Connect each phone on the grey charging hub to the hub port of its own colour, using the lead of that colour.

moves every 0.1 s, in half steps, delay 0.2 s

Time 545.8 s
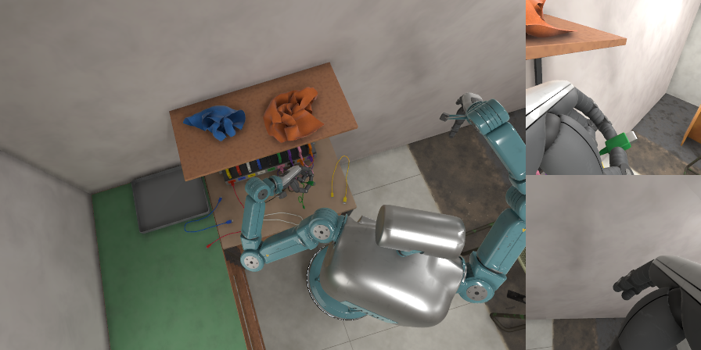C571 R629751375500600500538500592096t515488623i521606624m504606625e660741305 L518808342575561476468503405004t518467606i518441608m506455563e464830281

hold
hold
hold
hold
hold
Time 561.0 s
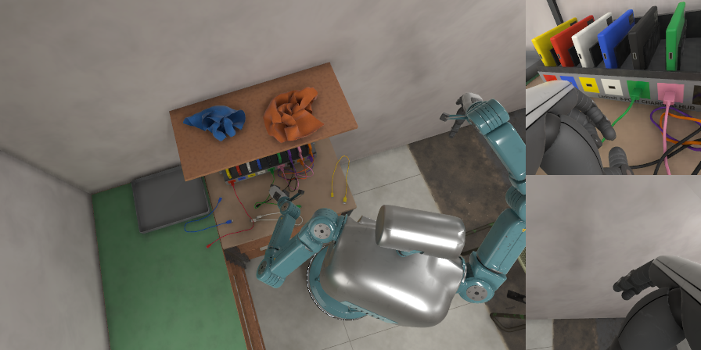C571 R629751375500600500538500592096t515488623i521606624m504606625e660741305 L488901365525588540583501445004t518467605i518439607m506457574e477837265

L516496477501544497500i499497502e467448508
L514498478499540498500e493476493
L511496481499538498500e509496482
L510496483502534499500e512502482
L512496485502532499500e508502490
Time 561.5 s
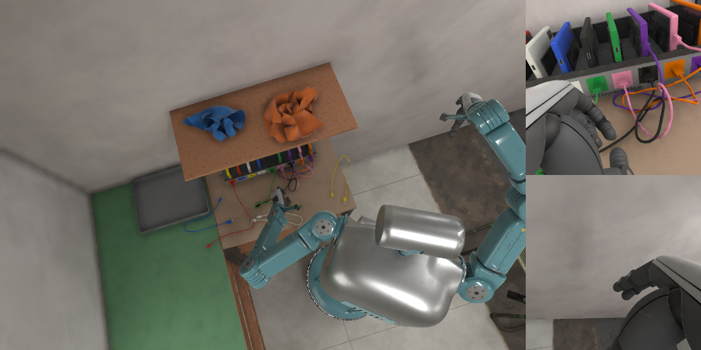C571 R629751375500600500538500592096t515488623i521606624m504606625e660741305 L494900356543588522546500411005t518468606i518438608m506457575e467821264

L509498484500530500500e504500495
L515504483499534498500e497498502
L519512482501542497500e488500518
L523518484501546497500e495516521
L523524492502540499500e511536512
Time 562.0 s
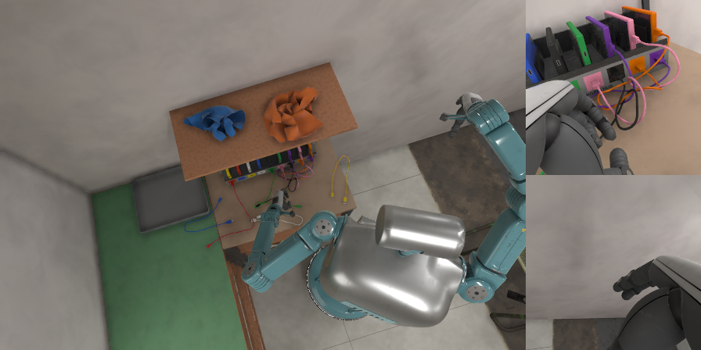C571 R629751375500600500538500592096t515488623i521606624m504606625e660741305 L496900352548587510522499402005t518468606i518438608m506457575e468821262

L522524497502530499500e520546508
L513516498500516500500e515530504
hold
hold
hold
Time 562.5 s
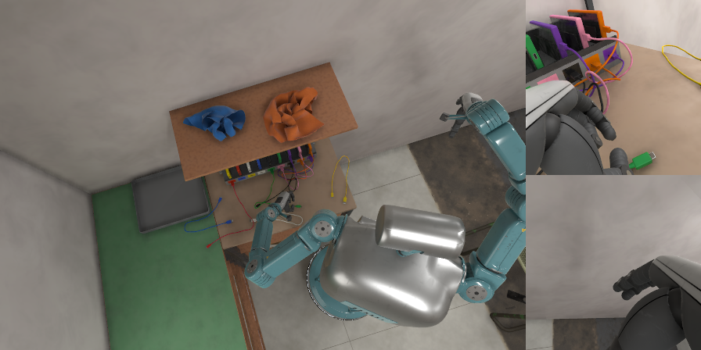C571 R629751375500600500538500592096t515488623i521606624m504606625e660741305 L502905349550586496492500400005t518468606i518438608m506457575e470829265

L500502500
L506512498e514516496
L512524497e528532491
L518532495500498500500e530534492
L520538494500496500500
L519534497
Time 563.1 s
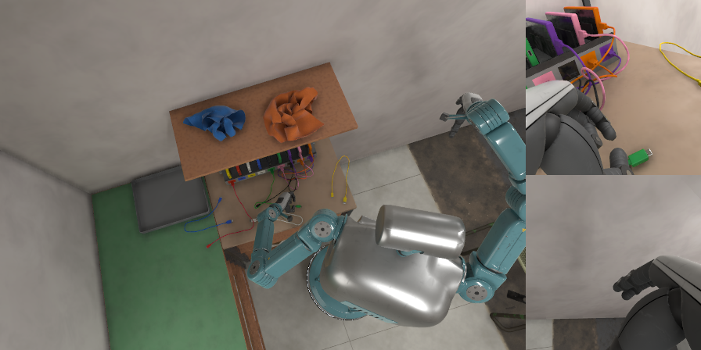C571 R629751375500600500538500592096t515488623i521606624m504606625e660741305 L503908349550586496492500400005t518468606i518438608m506457575e473832265

L516526499
L512518499
L507514500t500497500i501503500
L504510499t500495500i501505500
hold
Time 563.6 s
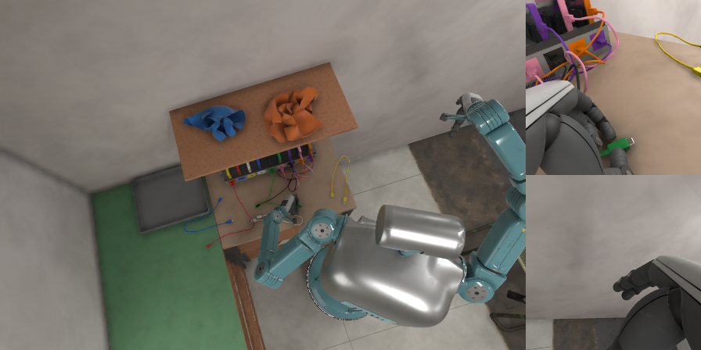C571 R629751375500600500538500592096t515488623i521606624m504606625e660741305 L507915348550586497494500400005t518468606i518438608m506457575e477837265

L501508497t499500500i499500500
Lt499499499i500502499m500500499
Lt500496497i501505497m500500497
Lt500493497i501508497
Li501507497m500500497
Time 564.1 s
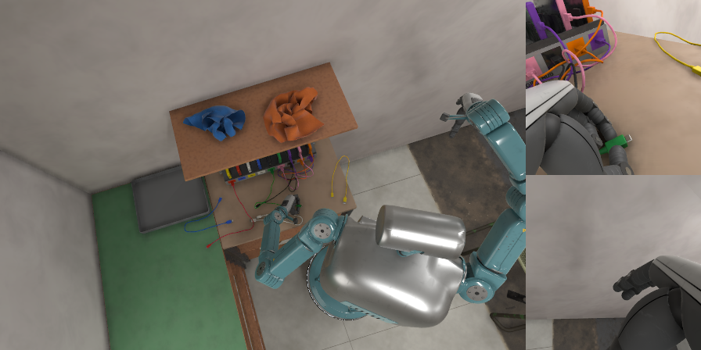C571 R629751375500600500538500592096t515488623i521606624m504606625e660741305 L508916348550586497494501400001t518465606i519441607m506457574e478838265

Li501508497m500500497
Lt500493497m500500497
Lm500500497e492496506
Le479488512
Lm500500497e472482519
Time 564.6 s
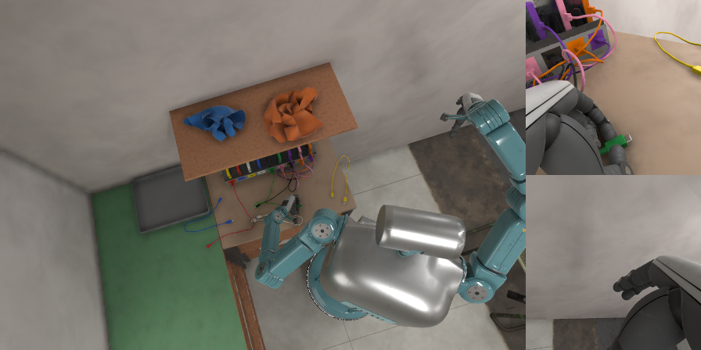C571 R629751375500600500538500592096t515488623i521606624m504606625e660741305 L508916348550586498494501400001t518465605i519442607m506457569e477838265

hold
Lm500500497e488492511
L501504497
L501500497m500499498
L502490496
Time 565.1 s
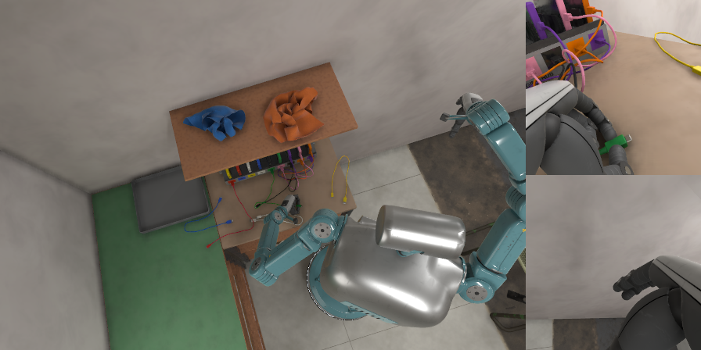C571 R629751375500600500538500592096t515488623i521606624m504606625e660741305 L508916348550586498494501400001t518465605i519442607m506457565e473835268

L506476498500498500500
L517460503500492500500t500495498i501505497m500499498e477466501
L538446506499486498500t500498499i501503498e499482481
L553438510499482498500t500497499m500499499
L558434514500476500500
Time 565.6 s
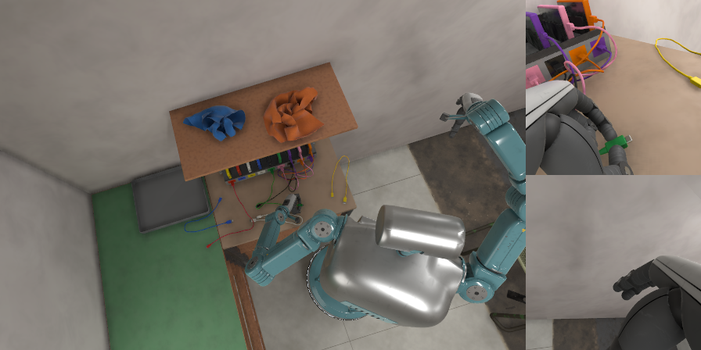C571 R629751375500600500538500592096t515488623i521606624m504606625e660741305 L510910348550587499497500400001t518465606i519442608m506455563e470830268

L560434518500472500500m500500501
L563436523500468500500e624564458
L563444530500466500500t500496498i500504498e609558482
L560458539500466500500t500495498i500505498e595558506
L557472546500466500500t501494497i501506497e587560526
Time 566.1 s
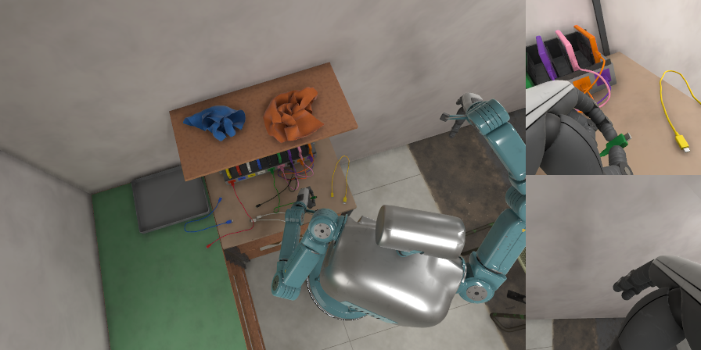C571 R629751375500600500538500592096t515488623i521606624m504606625e660741305 L526893353550586511521500402001t518465606i519442607m506455563e492841254

L557480553500466500500t501493497e584560542
L546478561501470502500t501492496i501507496e561556558
L513470566501476502500e512548576
L480464567500482500500i501507497m500500499e467538587
L461458564500486500500t501494497i501506497e440524591
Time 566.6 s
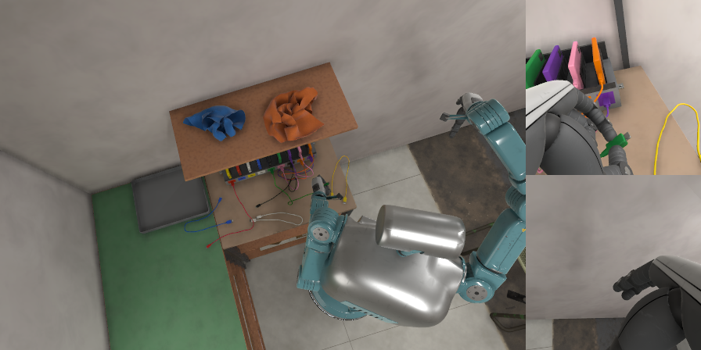C571 R629751375500600500538500592096t515488623i521606624m504606625e660741305 L540886367544586524549500413001t518465606i518442607m506455563e514857261

L459460557500488500500t500496499i500504499e434512585
L466468542501490502500t500497499e441502566
L477480527499492503500m500500501e456496546
L490490514e477496523
Le494498506
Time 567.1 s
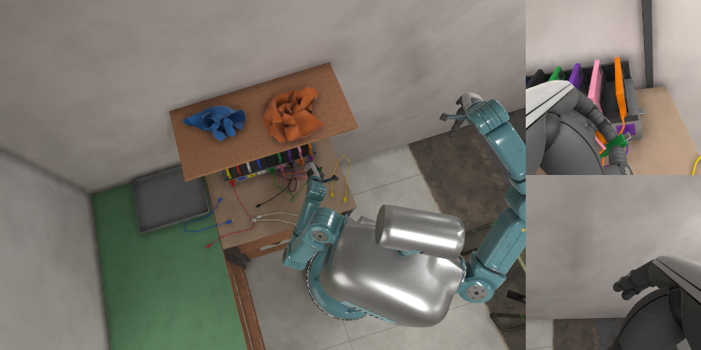C571 R629751375500600500538500592096t515488623i521606624m504606625e660741305 L531876382541586530559500419001t518465606i518442608m506455562e502862282

L500502500
hold
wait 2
L487500499492492491500
L470502498481482482500
L454504500469472472500
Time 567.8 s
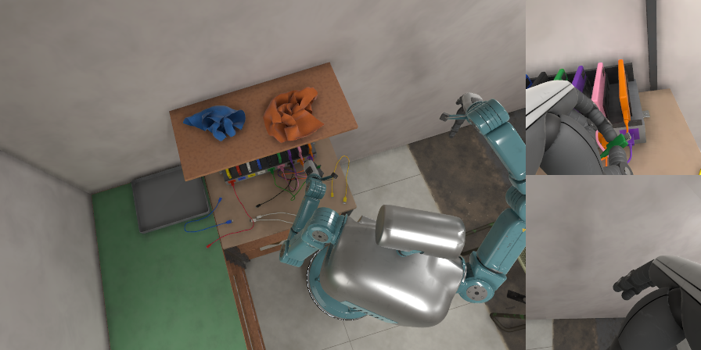C571 R629751375500600500538500592096t515488623i521606624m504606625e660741305 L530876383540587530560500420001t518465606i518442608m506455563e499862285

L444504499462466465500
L438502498460462459500t501496498i501504498
L437504496463462455500
L437506496467462450500i501503498e497502536
L438508498471462450500t500496498e472492523
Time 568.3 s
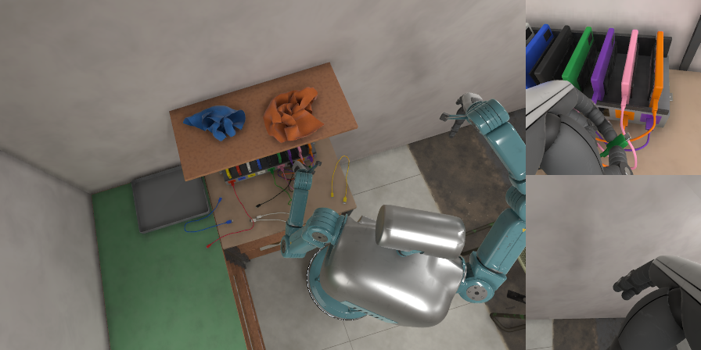C571 R629751375500600500538500592096t515488623i521606624m504606625e660741305 L517876382559578519573458446001t518465606i518443608m506455563e501864296

L441516501473464448500e453482505
L446528505476464446500i500504498e452478496
L450536507482464445500t500495498i500505498e479488497
L452540508485464442500t501494497
L453540510488466443500t501493497i501506497
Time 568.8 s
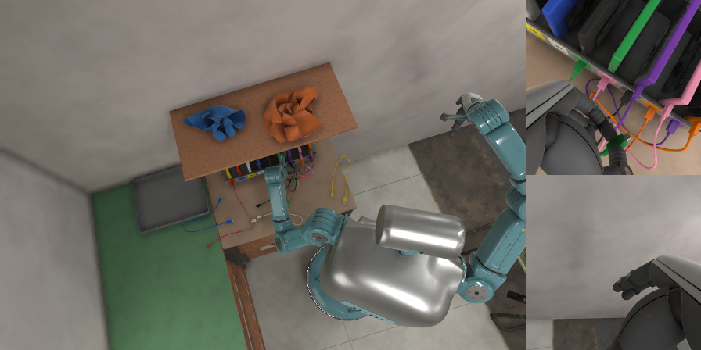C571 R629751375500600500538500592096t515488623i521606624m504606625e660741305 L504879382582552525557420480001t518465606i519442608m506455563e493861298

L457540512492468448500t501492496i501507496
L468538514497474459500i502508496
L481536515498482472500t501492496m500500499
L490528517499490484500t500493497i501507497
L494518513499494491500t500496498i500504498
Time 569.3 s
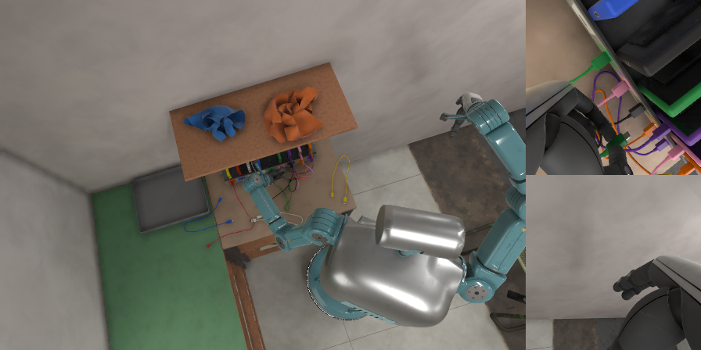C571 R629751375500600500538500592096t515488623i521606624m504606625e660741305 L493888386588513546515401499001t518465606i518442608m506455563e496862302

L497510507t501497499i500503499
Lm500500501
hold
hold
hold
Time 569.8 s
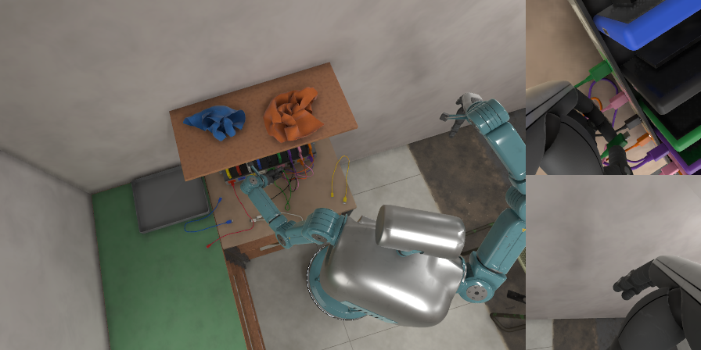C571 R629751375500600500538500592096t515488623i521606624m504606625e660741305 L492892388586506551507400500001t518465606i519442608m506455563e496862305

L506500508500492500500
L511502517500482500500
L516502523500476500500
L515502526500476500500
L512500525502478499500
